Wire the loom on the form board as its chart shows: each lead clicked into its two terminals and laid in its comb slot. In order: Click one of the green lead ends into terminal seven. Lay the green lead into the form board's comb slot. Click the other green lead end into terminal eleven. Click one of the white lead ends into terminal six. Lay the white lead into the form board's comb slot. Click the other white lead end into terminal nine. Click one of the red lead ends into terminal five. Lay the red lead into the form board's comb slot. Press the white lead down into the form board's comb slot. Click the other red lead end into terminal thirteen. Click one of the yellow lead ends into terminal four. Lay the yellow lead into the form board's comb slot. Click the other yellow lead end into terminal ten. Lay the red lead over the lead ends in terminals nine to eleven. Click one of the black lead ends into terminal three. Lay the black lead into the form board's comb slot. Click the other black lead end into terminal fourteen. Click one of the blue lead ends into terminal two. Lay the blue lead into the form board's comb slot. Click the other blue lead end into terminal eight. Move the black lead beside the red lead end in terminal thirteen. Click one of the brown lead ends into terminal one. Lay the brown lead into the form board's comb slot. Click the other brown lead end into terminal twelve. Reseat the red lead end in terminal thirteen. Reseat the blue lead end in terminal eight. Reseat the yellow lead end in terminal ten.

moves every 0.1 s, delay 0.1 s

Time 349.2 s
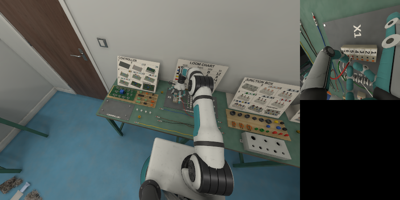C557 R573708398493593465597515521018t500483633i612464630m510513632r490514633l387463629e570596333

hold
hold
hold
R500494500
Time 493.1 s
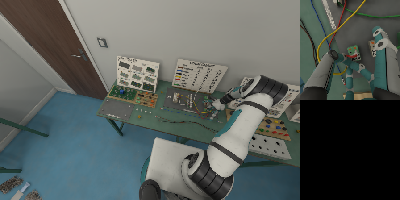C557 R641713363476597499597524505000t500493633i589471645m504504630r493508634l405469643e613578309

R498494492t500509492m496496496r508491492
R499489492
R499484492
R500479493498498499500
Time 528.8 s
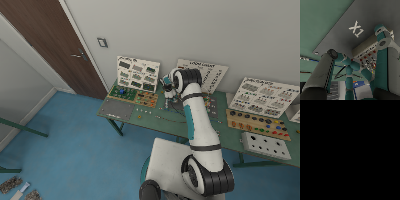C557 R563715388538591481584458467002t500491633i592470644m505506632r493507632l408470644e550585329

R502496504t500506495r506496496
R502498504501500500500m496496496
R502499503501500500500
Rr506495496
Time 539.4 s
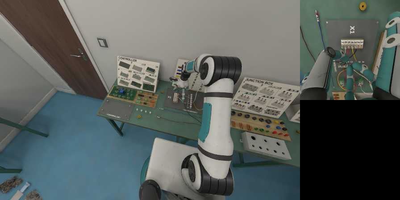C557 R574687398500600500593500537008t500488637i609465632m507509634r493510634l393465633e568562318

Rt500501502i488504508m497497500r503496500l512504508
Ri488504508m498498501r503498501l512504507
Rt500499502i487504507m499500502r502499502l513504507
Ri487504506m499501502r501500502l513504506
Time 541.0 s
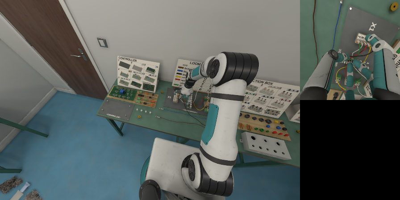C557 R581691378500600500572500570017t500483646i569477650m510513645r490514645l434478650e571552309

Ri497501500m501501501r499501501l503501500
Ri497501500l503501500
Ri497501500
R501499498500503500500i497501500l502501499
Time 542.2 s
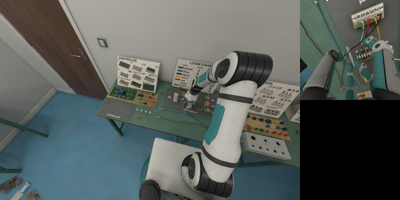C557 R590697372499600505599502485020t500482646i560481649m511515646r489515647l445482647e576552309

R505518497502516500500l503501499
R502521498501506500500i497501499
R501514498i497501499
R501504499i497501499
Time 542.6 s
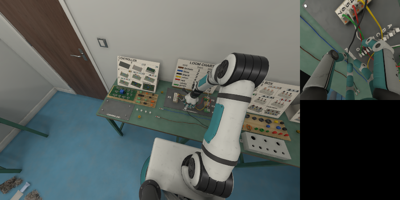C557 R591704371500600506595502470020t500482646i557482648m511515646r489515647l447483646e578557312

Ri497501499
Ri497501499
R500500499500499500500
R497504498502493500500
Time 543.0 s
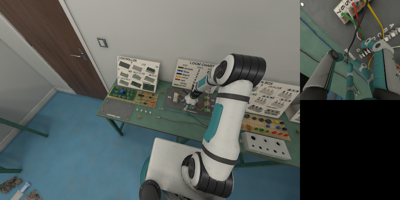C557 R591704371500600506595502470020t500482646i553483647m511515646r489515647l447483646e578557312

R494508497504488500500
R495510496503491500500
R498509497
R500509499
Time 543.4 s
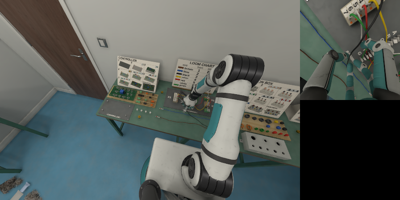C557 R589708370499600510598503482020t500482646i553483646m511515646r489515647l447483646e578558314

R501509499
R501509499
R501508498
R500504499
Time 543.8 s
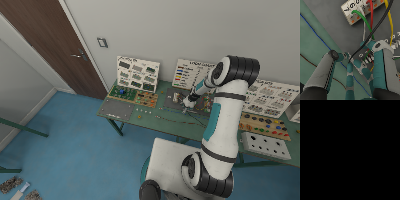C557 R589713370499600510598503482020t500482646i553483646m511515646r489515647l447483646e578561316

hold
hold
hold
Rt500505500m498497500
hold
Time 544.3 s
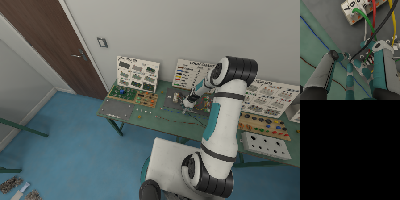C557 R589713370499600510598503482019t500483647i553483646m510514647r489515647l447483646e578561316

Rt500505500
Rt500505500m498497500
Rt500505500m498497500
Rm498497500
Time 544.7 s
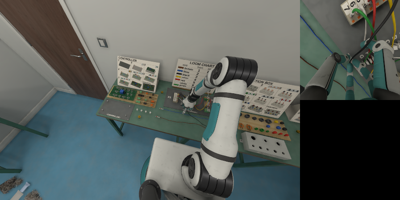C557 R589713370499600510598503482011t500491647i553483646m508510647r489515647l447483646e578561316

Rm498497500
Rm498497500
hold
hold
hold
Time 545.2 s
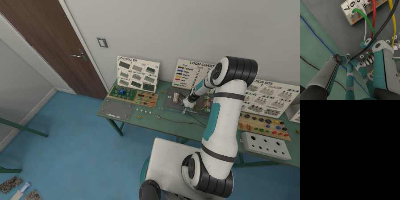C557 R589713370499600510598503482009t500491647i553483646m506508647r489515647l447483646e578561316

R501495499
R501491499
R502487500
R503484502499498500500
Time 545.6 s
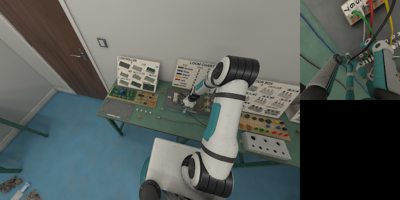C557 R589709371499600510598503482009t500491647i553483646m506508647r489515647l447483646e578559314

R506479505494489499500
R511475509490480498500
R517478513492475498500
R523483514497472499500
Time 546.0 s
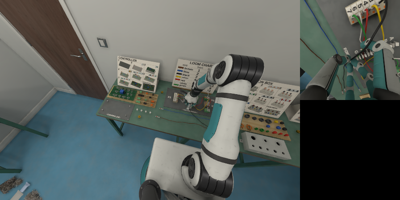C557 R595700375500600499599500512009t500491647i553483646m506508647r489515647l447483646e579558313

R526488515499470500500
R527491517500470500500
R525497520500471500500
R523503521500472500500
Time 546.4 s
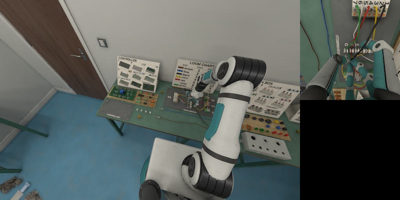C557 R604698382500600499587500549009t500491647i553483646m506508647r489515647l447483646e583562315

R520509520500474500500
R516513518501477500500
R512516512501486500500
R508517505500494500500
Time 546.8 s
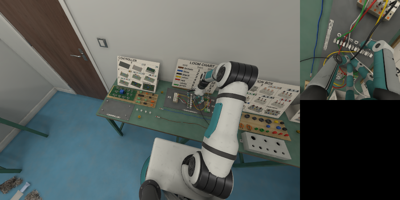C557 R611703390500600499567500574009t500491647i553483646m506508647r489515647l447483646e587571320

R505518501500497500500
R503518500501498500500
R502511500
R501503499
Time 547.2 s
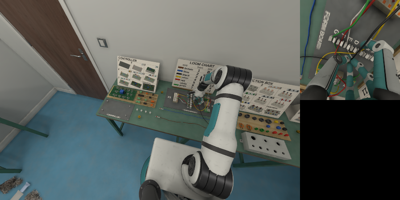C557 R613710391500600499565500576009t500491647i553483646m506508647r489515647l447483646e589576322

hold
hold
hold
hold
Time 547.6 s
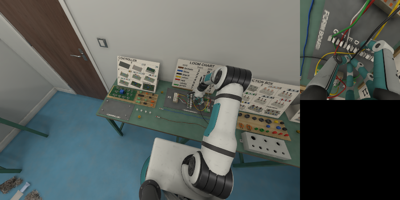C557 R613710391500600500565500576009t500491647i553483646m506508647r489515647l447483646e589576322

hold
hold
hold
hold
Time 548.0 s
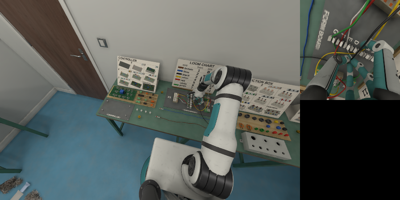C557 R613710391500600500565500576009t500491647i553483646m506508647r489515647l447483646e589576322

hold
hold
hold
R501505498500498500500
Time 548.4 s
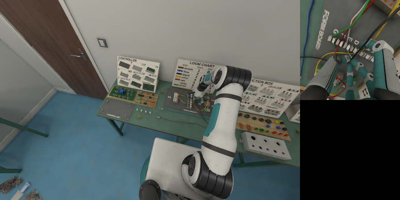C557 R613711391500600500565500576009t500491647i553483646m506508647r489515647l447483646e589576322

R502510498500497500500
R502511498
R502509499500498500500
R501507499
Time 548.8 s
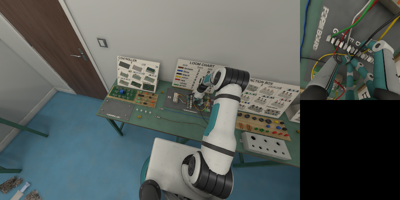C557 R613715391500600499562500578009t500491647i553483646m506508647r489515647l447483646e589579323

R500506499
R500506499
R500506499
R500506499
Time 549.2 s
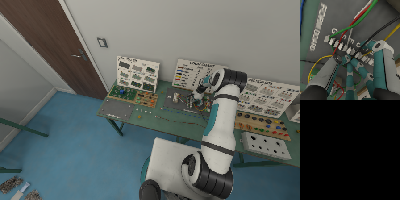C557 R613718391500600499562501579009t500491647i553483646m506508647r489515647l447483646e590582324

R499506499
hold
hold
hold
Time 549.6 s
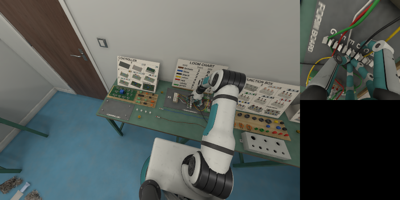C557 R613719391500600499562500579008t500491647i553483646m506507647r489515647l447483646e590583325

hold
hold
Rt500499500m501501500
Rt500496500m502503501
Rm502503500
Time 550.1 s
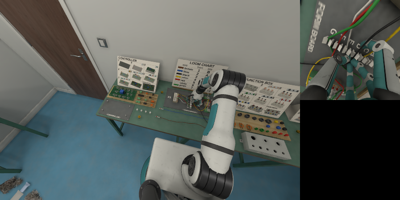C557 R613719391500600499562500579009t500490646i553483646m506508646r489515647l447483646e590583325

Rt500496500
Rt500495500
Rt500495501m502503500
hold
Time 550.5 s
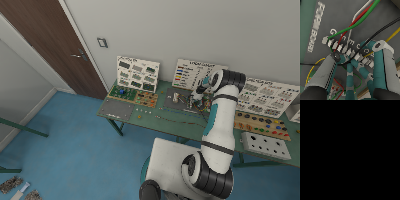C557 R613720391500600499562500579013t500487646i553483646m507509645r489515647l447483646e590583325

Rt500497501m502503501
Rt500494502m503503501
Rt500492503
Rt500491504
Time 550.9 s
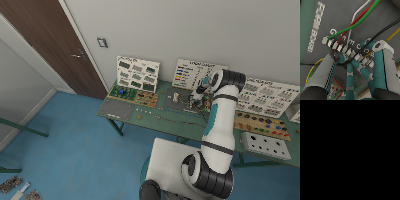C557 R613719391500600499562500579016t500484646i553483646m509512646r489515647l447483646e590583325

Rt500491504
hold
R500501498
Rt500494503
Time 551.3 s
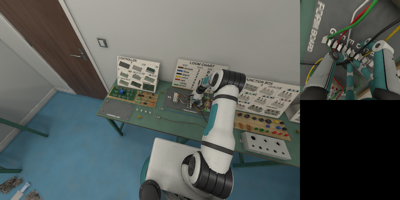C557 R613719391500600499562500579019t500482647i553483646m510513646r489515647l447483646e590583325

R499500498500505500500t500495502
R499497498500514500500t500497502
R499493498500517500500t500498501
R499490499501515500500t500499500
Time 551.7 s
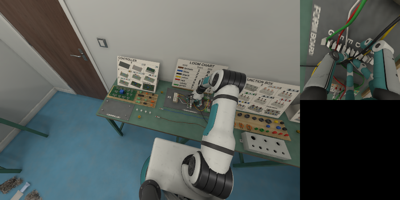C557 R613718390500600499575500567019t500482648i553483646m510513646r489515647l447483646e589582324

R498487500501510500500t500501499
R498484500500505500500t500502498
R499479500t500503498
R500475499t500501499
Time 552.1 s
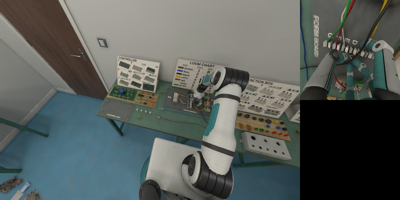C557 R613711391500600499579500561017t500485645i553483646m510513646r489515647l447483646e589577322

R497473500500497500500t500500501
R492476501500492500500t500499501
R486482503500486500500
R480488505500480500500
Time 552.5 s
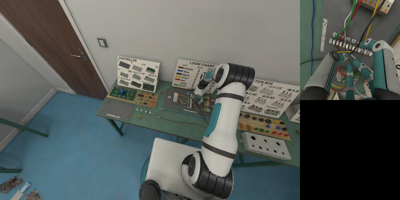C557 R610702392501600500571500570017t500484646i553483646m510513646r489515647l447483646e586571320

R482493505500482501500
hold
R499499499500498500500
hold
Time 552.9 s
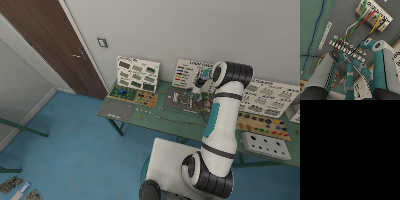C557 R605701393500600500559500581017t500484646i553483646m510513646r489515647l447483646e584570320

R501499499
hold
Rt500505500i494502500m498497500r502497500l492497500
hold
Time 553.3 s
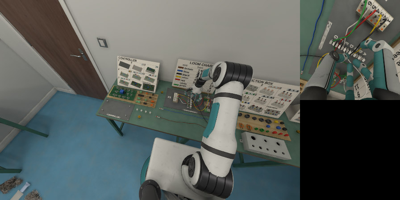C557 R605701393500600500559500581016t500485646i551483647m510512646r490514647l446482646e584570320

Rt500505500m498497500l492497500
Rt500505500m498497500r502497500l494498500
Rt500503500m498497500r502497500
Rm498497500r502497500l497499500
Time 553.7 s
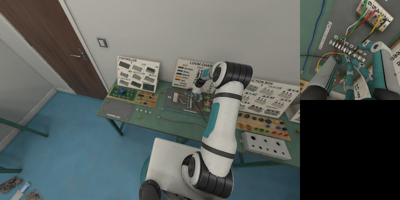C557 R605701393500600500559500581005t500492647i547485647m507508647r492511647l437479647e584570320

Rm497498500r502497500l497499500
Rr502497500
Rr503497499
Rm499499499l498500501
hold
Rl498500501
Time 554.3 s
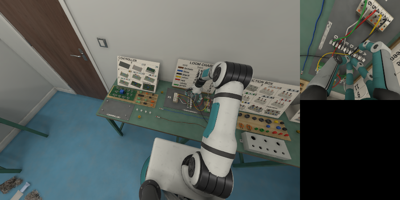C557 R605701393500600500559500581002t500492647i547485647m507506647r493508647l433478647e584570320

Rl497499500
R498499499500493500500
R494499500500481500500l497499500
R491500501500473500500
R491502501500473501500l498499500
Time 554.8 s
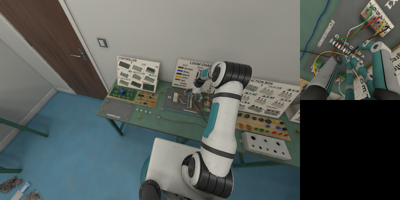C557 R602701394500600500533500594002t500492647i547485647m507506647r493508647l429477648e582570321

R494505500500480501500l498499500
R498507499l498499500
R500510499501498500500l498499500
R500511499l498499500
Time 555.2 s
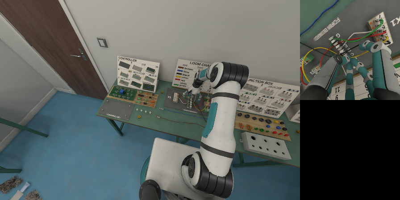C557 R601705394500600500521500598002t500492647i547485647m507506647r493508647l427476648e582572322

R500512499500500500500l498499500
R501512500l498499500
R501513500l498499500
R501512500l498500500
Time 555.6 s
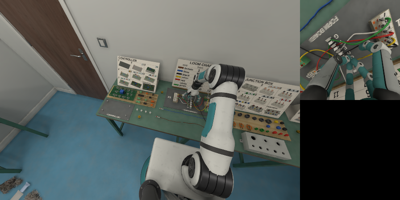C557 R601710394500600500521500598002t500492647i547485647m507506647r493508647l425475648e583576324

R501509500l498500500
Rl498500500
Rl498499500
Rl498499500
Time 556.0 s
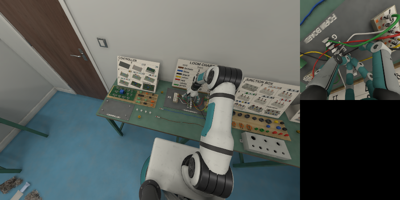C557 R601713395500600500521500598002t500492647i547485647m507506647r493508647l422475647e583578325

Rl498499500
Rl498499500
Rl497499500
hold
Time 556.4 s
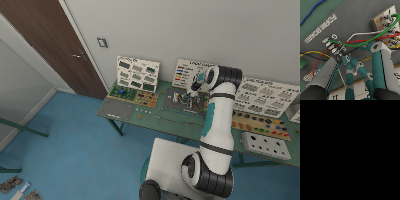C557 R601713395500600500521500598002t500492647i547485647m507506647r493508647l418473647e583578325

Rl498499499
R501493499500502500500
R501484500500504500500
R502477501500505500500l499500500
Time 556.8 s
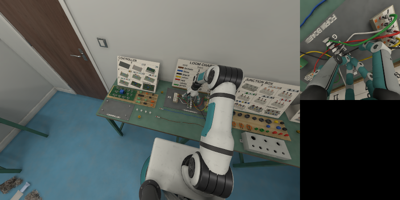C557 R601708395500600500525500597002t500492647i547485647m507506647r493508647l417473647e583576324

R503476500500504500500
R503476499500503500500
R503477499
R504480497500494500500
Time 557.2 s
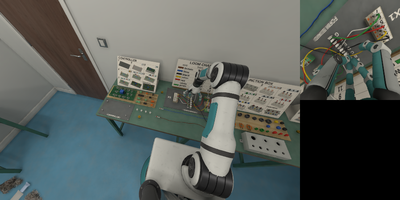C557 R602700395500600500528500596002t500492647i547485647m507506647r493508647l416473647e582570321

R506485495500484500500
R505491495500485500500
R503495497500492500500
hold
